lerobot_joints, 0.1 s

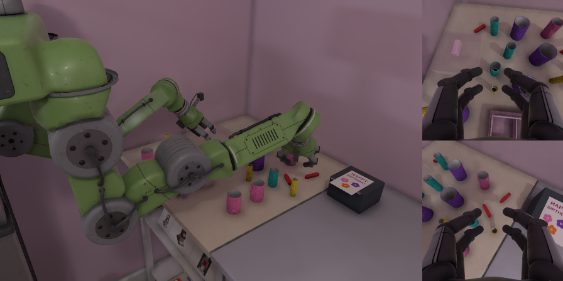R joints 9 5 94 5 53 -88 72, 689 -179 137, 53 37 -77, 57 -82 0, 37, tips 18 -27 147, 18 26 147, -18 26 147, -18 -26 146. L joints -8 -34 83 71 22 -98 131, 579 160 113, 64 5 -76, 8 -100 0, 37, tips 18 27 147, 18 -26 147, -18 -26 147, -18 26 147. Torso joints 594. Base. Camera -31 -724 654, 51 72 -47, 81 -58 1
{"right_j1.pos": 8.8, "right_j2.pos": 4.9, "right_j3.pos": 93.7, "right_j4.pos": 4.9, "right_j5.pos": 53.2, "right_j6.pos": -88.1, "right_j7.pos": 71.9, "right_grip.pos": 29, "right_thumb_x.pos": 18.4, "right_thumb_y.pos": -26.6, "right_thumb_z.pos": 146.6, "right_index_x.pos": 18.4, "right_index_y.pos": 26.3, "right_index_z.pos": 146.8, "right_middle_x.pos": -18.4, "right_middle_y.pos": 26.3, "right_middle_z.pos": 146.9, "right_ring_x.pos": -18.4, "right_ring_y.pos": -25.9, "right_ring_z.pos": 146.4, "left_j1.pos": -8.3, "left_j2.pos": -33.6, "left_j3.pos": 83.4, "left_j4.pos": 71.2, "left_j5.pos": 21.7, "left_j6.pos": -97.9, "left_j7.pos": 131.0, "left_grip.pos": 29, "left_thumb_x.pos": 18.4, "left_thumb_y.pos": 26.9, "left_thumb_z.pos": 146.9, "left_index_x.pos": 18.4, "left_index_y.pos": -26.0, "left_index_z.pos": 146.7, "left_middle_x.pos": -18.4, "left_middle_y.pos": -26.0, "left_middle_z.pos": 146.7, "left_ring_x.pos": -18.4, "left_ring_y.pos": 26.1, "left_ring_z.pos": 146.7, "t1.pos": 594.3, "forward.pos": 0.0, "left.pos": 0.0, "turn_left.pos": 0.0}

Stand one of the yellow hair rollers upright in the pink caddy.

{"right_j1.pos": 8.8, "right_j2.pos": 4.9, "right_j3.pos": 93.7, "right_j4.pos": 4.9, "right_j5.pos": 53.2, "right_j6.pos": -88.1, "right_j7.pos": 71.9, "right_grip.pos": 29, "right_thumb_x.pos": 18.4, "right_thumb_y.pos": -26.2, "right_thumb_z.pos": 147.0, "right_index_x.pos": 18.4, "right_index_y.pos": 26.0, "right_index_z.pos": 146.4, "right_middle_x.pos": -18.4, "right_middle_y.pos": 26.0, "right_middle_z.pos": 146.4, "right_ring_x.pos": -18.4, "right_ring_y.pos": -26.1, "right_ring_z.pos": 146.4, "left_j1.pos": -8.6, "left_j2.pos": -33.3, "left_j3.pos": 82.9, "left_j4.pos": 70.9, "left_j5.pos": 21.3, "left_j6.pos": -97.4, "left_j7.pos": 131.0, "left_grip.pos": 29, "left_thumb_x.pos": 18.4, "left_thumb_y.pos": 26.8, "left_thumb_z.pos": 146.8, "left_index_x.pos": 18.4, "left_index_y.pos": -26.3, "left_index_z.pos": 146.8, "left_middle_x.pos": -18.4, "left_middle_y.pos": -26.3, "left_middle_z.pos": 146.8, "left_ring_x.pos": -18.4, "left_ring_y.pos": 26.3, "left_ring_z.pos": 146.8, "t1.pos": 594.2, "forward.pos": 0.2, "left.pos": 0.0, "turn_left.pos": 0.0}
